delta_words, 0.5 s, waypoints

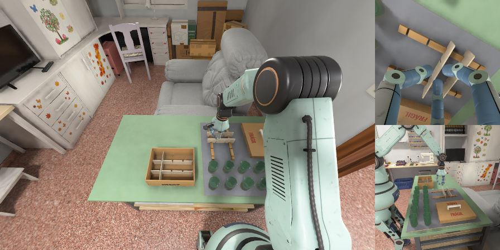R 168 652 466, -1 100 0, 7 0 100, 18, tips 0 -17 146, 15 9 147, -15 9 147. Base. Camera 1567, 0 77 64, 100 0 0

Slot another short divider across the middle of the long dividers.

R right 39 down 32 away 19 ccw 3 open 1t500500500i500500500m500500500 B500500500
